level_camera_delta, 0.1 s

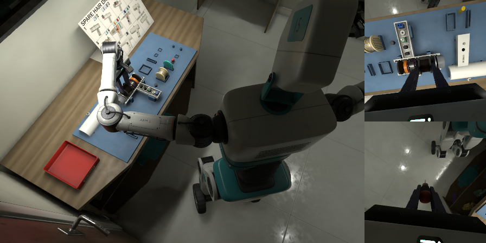R 597 801 713, 0 100 0, -100 0 1, 29. L -287 992 675, 0 100 0, -45 0 -89, 41. Base. Camera 1091, 0 90 44, 100 0 0

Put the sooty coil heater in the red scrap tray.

R500500500500500500471 L496455493500499500490 B500500500
